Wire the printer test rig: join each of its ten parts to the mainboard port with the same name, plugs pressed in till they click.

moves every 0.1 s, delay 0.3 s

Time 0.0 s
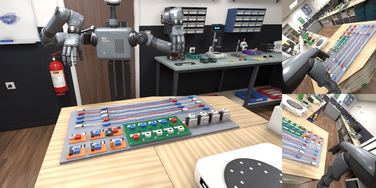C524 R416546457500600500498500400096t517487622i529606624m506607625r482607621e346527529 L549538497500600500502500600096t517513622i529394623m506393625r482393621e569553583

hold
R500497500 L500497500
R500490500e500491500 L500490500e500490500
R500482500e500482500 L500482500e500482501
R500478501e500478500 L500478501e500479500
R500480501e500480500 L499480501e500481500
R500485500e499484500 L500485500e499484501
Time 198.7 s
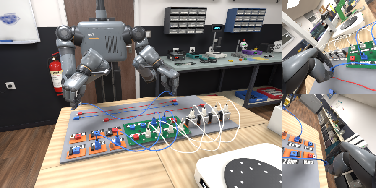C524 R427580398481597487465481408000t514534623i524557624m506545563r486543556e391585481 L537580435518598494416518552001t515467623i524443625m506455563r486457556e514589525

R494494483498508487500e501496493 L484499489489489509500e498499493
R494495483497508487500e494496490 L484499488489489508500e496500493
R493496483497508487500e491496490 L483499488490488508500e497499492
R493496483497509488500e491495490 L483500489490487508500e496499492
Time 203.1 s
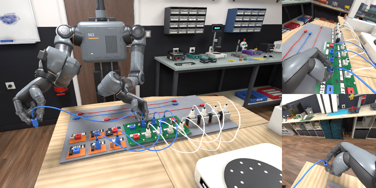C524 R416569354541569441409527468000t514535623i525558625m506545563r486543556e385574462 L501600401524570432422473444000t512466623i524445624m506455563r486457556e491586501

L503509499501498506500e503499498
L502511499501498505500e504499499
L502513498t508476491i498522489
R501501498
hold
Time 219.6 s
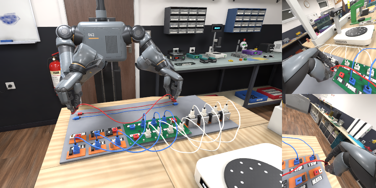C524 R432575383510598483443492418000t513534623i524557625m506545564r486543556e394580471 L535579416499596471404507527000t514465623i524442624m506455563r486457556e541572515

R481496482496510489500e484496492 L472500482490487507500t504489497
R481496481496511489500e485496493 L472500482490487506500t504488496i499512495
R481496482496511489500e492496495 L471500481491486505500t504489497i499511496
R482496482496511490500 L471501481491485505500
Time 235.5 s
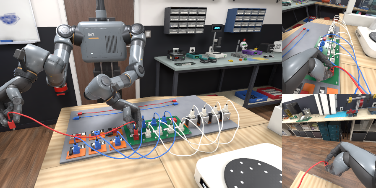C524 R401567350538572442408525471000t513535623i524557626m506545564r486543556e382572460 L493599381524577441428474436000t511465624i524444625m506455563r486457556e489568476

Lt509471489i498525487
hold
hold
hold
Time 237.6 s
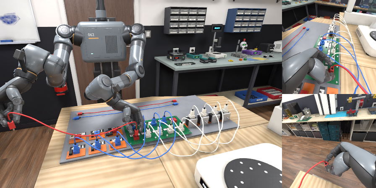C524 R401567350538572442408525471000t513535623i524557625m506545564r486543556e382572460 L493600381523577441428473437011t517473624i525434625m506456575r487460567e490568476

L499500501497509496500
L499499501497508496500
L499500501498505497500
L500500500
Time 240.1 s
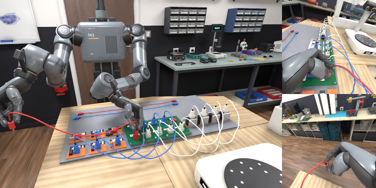C524 R401567350538572442408525471000t512535623i524557625m506545564r486543556e382572460 L494596380518570431414476454000t517463624i524445625m506456575r487460567e498573481

Lt502485495i499512495m500500497
Lm500500497r500500497
Lm500500497r500500497
L499502501m500500497r500500497
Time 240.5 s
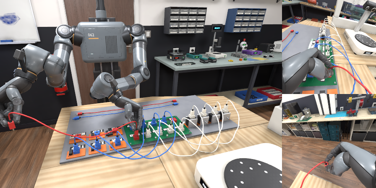C524 R401567350538572442408525471000t512535623i524557625m506545564r486543556e382572460 L494596380518570431414476454000t517463624i524447625m506456574r487459565e498573481

L499503501m500500497r500500497
L500505500
Rt505512497i499487495 L501508500t502486496m500500497r500499497
L502511499
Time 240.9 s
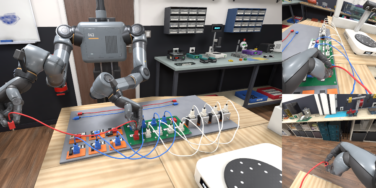C524 R401567350538572442408525471000t512535623i524557625m506545564r486543556e382572460 L494595380517570431414476454000t516461624i524448625m506456570r487459562e498573481

L503516499m500500497
L504521499m500499498r500499499
L504522499
L504523500
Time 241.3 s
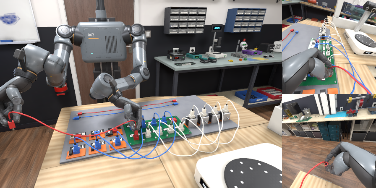C524 R401567350538572442408525471000t512535623i524557625m506545564r486543556e382572460 L494596381518569430414476455000t516461624i524448625m506456566r487459558e497573482

L504524501
hold
L502517501
L501508501
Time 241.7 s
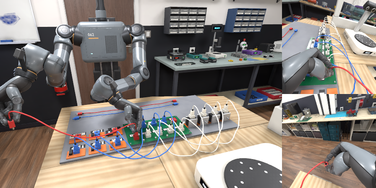C524 R401567351538572442408525471000t512535623i524557625m506545564r486543556e382572460 L494598380518568429414475455000t517463625i524449624m506455564r486458557e497574482

L501502501
L500499501m500500499e502497498
L500498502t501488496i499507497m500500501r500500501
Lt501498498i500497499m500501505r500501505
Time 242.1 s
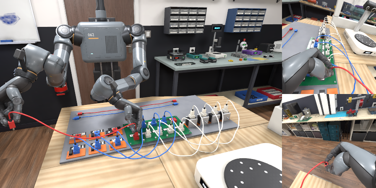C524 R401567350538572442408525471000t512535623i524557625m506545564r486543556e382572460 L494597380518569429414476455000t517463625i524449624m506455564r486458557e497574482

L500503502t501508499i501488500m500501508r500502507
L499508503t501510500i501487501m500500506r500502508
L498508503t500510500i501487501m500500506
L499504501t499507500i500494501m500500504
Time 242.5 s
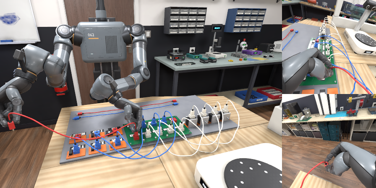C524 R401567350538572442408525471000t512535623i524557625m506545564r486543556e382572460 L494597380517570431414476454000t516463624i524448624m506456565r487458559e498573482

Lt500502500i500498500
Lt500499500
Li500501500
Li500501500
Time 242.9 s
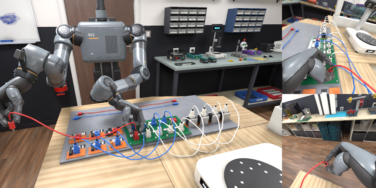C524 R401567350538572442408525471000t512535623i524557625m506545564r486543556e382572460 L494599381518570431414476454012t517474624i525434625m506456574r487460566e497574482

Rt506512496e493498499
Re482495496
Re476493495
Re475491495
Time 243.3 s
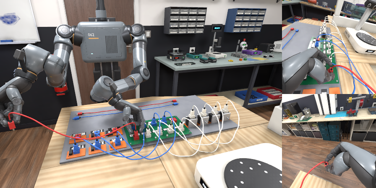C524 R401567350538572442408525471000t512535623i524557625m506545564r486543556e382572460 L494599381518570431414476454011t517473624i525435625m506456575r487460566e497574482

R502502504e481494498
R508506511e491503504
R515510519e500510510
R520513525e503514514 L501499500
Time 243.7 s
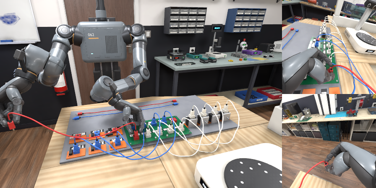C524 R401567350538572442408525471000t513535623i524557625m506545564r486543556e373569458 L493599381518570431414476454011t517473624i525435625m506456575r487460566e497574482

R523515529 L500499501
R523516530 L500498503
R523516529t505514496i499486494 L499494508
R523516529t505512497i499487495 L499487517501502500500
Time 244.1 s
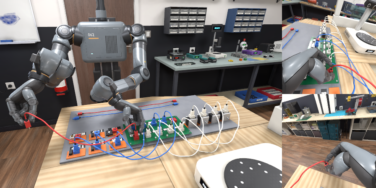C524 R408572359538572442408525471000t513535623i524557625m506545564r486543556e372572462 L494599381518570431414476454011t517473624i525435625m506456575r487460566e497574482

R523516529 L500484524503506499500
R522517529e501509515 L504486525505511498500
R521519528e496506512 L508489523507514497500
R519523525e493505510 L511491522508515496500e520508520
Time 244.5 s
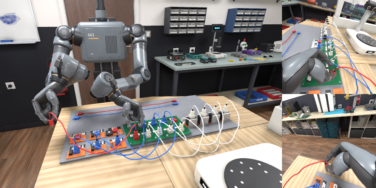C524 R418579372538572442408525471000t513534623i524557625m506545564r486543556e374579470 L493595386516571431413477456011t517473624i525435625m506456575r487460566e499576485

R516525521e495505510 L514494521509516496500e517509522
R512523515 L517496520509515496500
R508520510 L518497519509515495500
R505515507 L519498519509515495500
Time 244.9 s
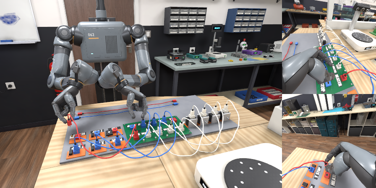C524 R428589383538572442408525471000t513534623i524557625m506545564r486543556e373582475 L497591397505578437405485474010t517473624i525435625m506456575r487460566e507580493

R503509504 L515498515508512496500
L507499507
R500501500 L501500502501501499500
hold
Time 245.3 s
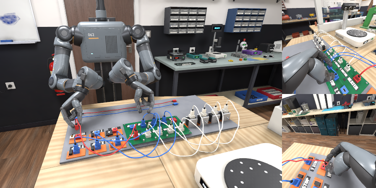C524 R431596387538572442408525471000t513534623i524557625m506545564r486543556e373584480 L504590405497585448400494495010t517473624i525436625m506456575r487460566e517582502

hold
hold
hold
R500500499
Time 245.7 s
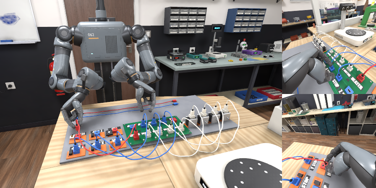C524 R431597387538572442408525471000t513534623i524557625m506545564r486543556e374585480 L505590407497587450400496498010t517473624i525435625m506456575r487460566e520582504

R501500494500501500500
R503500489499502500500t504513496
R504501489499502500500
R503501491499502500500
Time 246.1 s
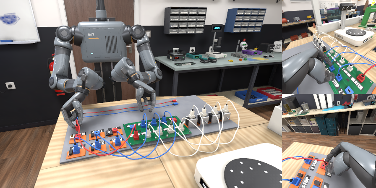C524 R431597387538572442408525471000t513534623i524557625m506545564r486543556e374585480 L505590407497587450400496498010t517473624i525435625m506456575r487460566e519582504

R501501495
R500503499
R500504501
R500505500
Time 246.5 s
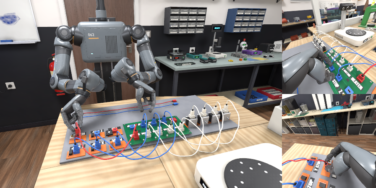C524 R432597383536571440407525474000t513535623i524557625m506545564r486543556e376584477 L505590406497587450400496498010t517473624i525435625m506456575r487460566e519582504

R500506499501500499500
R499507499502500498500t504514496i499486495
R499506498t504516495i498484494
R499505499t505519493i499481492
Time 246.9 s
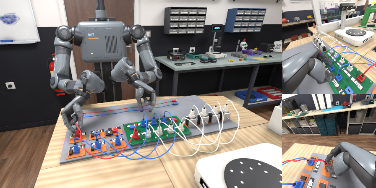C524 R432599382536571440407525473000t513535623i524557625m506545564r486543556e377584477 L505590407497587450400496498010t517473624i525435625m506456575r487460566e519582504

Rt505521492i498479490e497499498
Rt506524491i498477489
Rt507526489i498475487
hold
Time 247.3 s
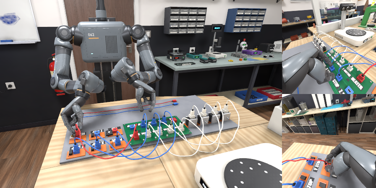C524 R432599382538571440407527474000t513535623i524556625m506545564r486543556e377584478 L505590407497587450400496498010t517473624i525435625m506456575r487460566e519582504

R499508498t508525490
R499511498
R499513498502500500500
R499512497
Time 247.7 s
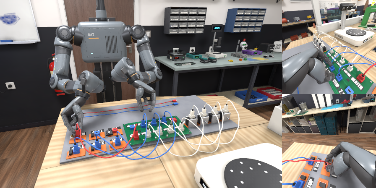C524 R432600382538571440407527474000t511536622i524555625m506545564r486543556e376584477 L505590407497587450400496498010t517473624i525435625m506456575r487460566e519582504

R499512498 L500501498
R499511498
hold
hold
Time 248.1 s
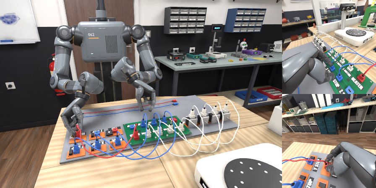C524 R432601382539570440408528474000t511535623i524555625m506545564r486543556e376584477 L505589407497586450400496498010t517473624i525435625m506456575r487460566e519582504

hold
R500505499 L499494504505503496500
R500500500t506519493i498481491 L498487512509506492500
R500499500t502507498i499493497 L500486516511508491500
Rt500499500i500501500 L505489518511508491500e486509508
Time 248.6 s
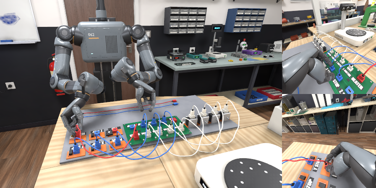C524 R432601382539570440408528474000t511535623i524555625m506545564r486543556e376584478 L505589407497586450400496498010t517473624i525435625m506456575r487460566e519582504

Rt501499500i500501500 L511494520511508490500e478515515
Rt501498500i500501500 L514499520511508490500e489510516
R499499501t501498500i500501500 L515502517511508490500e501504514
R498496503t502495500i501506499m500500502r500499502 L517505516511507490500e508501513
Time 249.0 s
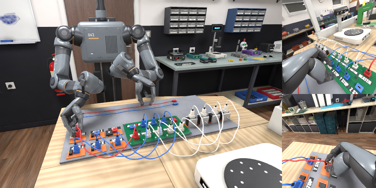C524 R432600382538572442408528474000t511534622i524556625m506545564r486543556e376584477 L506585413503592461401507508010t517473624i525435625m506456575r487460566e519582504

R493490510500499501500t504493500i501509499m500499505r500499505 L518505516511507490500e512499513
R489486516500498502500t504496501i501507500m500498507r500499505 L517505516511508490500e511500515
R490488515502493504500t503499501i500503501m500499507r500499505 L516505517511508490500e507502516
R493491509504487507500t502501501m500500506r500499505 L516505516511508490500e504503517
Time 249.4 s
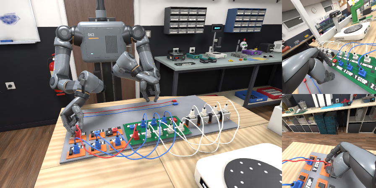C524 R432600383538572441408528474005t512531623i525559625m506545564r486543556e376584478 L513585422515597478405520523010t517473624i525435625m506456575r487460566e518585511

R495493506504485509500i500499500r500499505 L517506515511508490500e504502518
R496494506504485510500 L518506515511508490500e504501520
R496495507504486510500m500500501 L517506516511508490500e503501520
R496494508504486510500 L516506517511508491500e503501521
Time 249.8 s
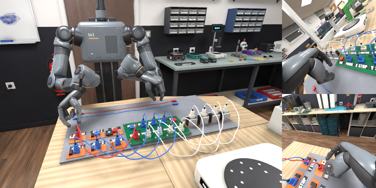C524 R428595388539574446409524467011t515527623i525566625m506543572r487541562e370584480 L520587429526596491411528537010t517473624i525435625m506456575r487460566e522585518

R496494508504487510500 L517506516511508491500e502501521
R497495508504487511500 L517506516510507490500e502500522
R498495508504487512500 L516506516510507490500e503499523
R498495508504487512500 L517506516511508490500e509495522
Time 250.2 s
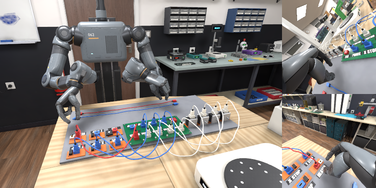C524 R426592392537584461417512446010t516528624i525565625m506544575r487540566e364581478 L529590438541591504423533555010t517473624i525435625m506456575r487460566e523586527

R498496508504488512500 L517507516511508490500
R498496508503488512500 L516509516511508491500
R499497509503489513500 L515512516510507491500
R499497509503489514500e495490489 L514514514508506492500
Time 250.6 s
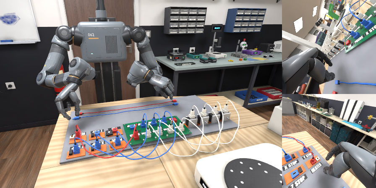C524 R424590396528592473428502431010t516528624i525565625m506544575r487540566e359578475 L537592445556582513435533569010t517473624i525435625m506456575r487460566e525585536

R499497509503489514500e495489489 L509514509505504496500
R500499510503490514500e497491491 L504513504
R500500510503490514500e498492491 L501508501
R500500509502491514500
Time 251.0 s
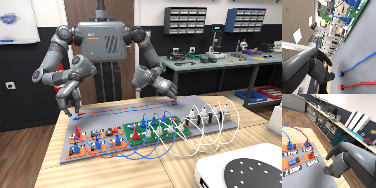C524 R423589400513597481442492419010t516528624i525565625m506544575r487540566e357574471 L545596452568571517448530580010t517473624i525435625m506456575r487460566e532580546

R500501509502491515500
R500502510502491515500 L500500501
R500503510501491515500
R500504509501491515500 L500500500
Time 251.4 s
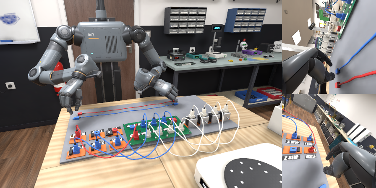C524 R423589405494599485457484411010t516528624i525565625m506544575r487540566e356571467 L546600453569570518449529581010t517473624i525435625m506456575r487460566e533579548

R500505509501492515500e505501498
R501506509500492515500e514520515
R501508509500493516500e515523519
R500508509500493516500e511514513
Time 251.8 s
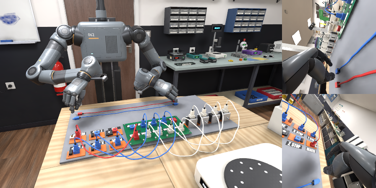C524 R422590409473595485475478406010t516528624i525565625m506544575r487540566e356568464 L546600453569571518449529581010t517473624i525435625m506456575r487460566e533579548

R500509508499493516500e507509508
R500510508499493516500e505507506
R500511508499493515500e503504504
R500512508499494513500e502503504
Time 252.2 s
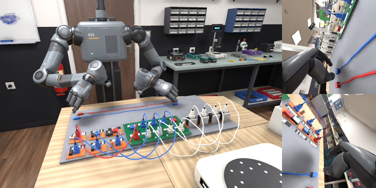C524 R422593413452586481491474404010t516528624i525565625m506544575r487540566e361575469 L546600453569571518449529581010t517473624i525435625m506456575r487460566e533579548

R498513508499497508500e501507510
R497512508e500510516
R498507505e500507512
hold
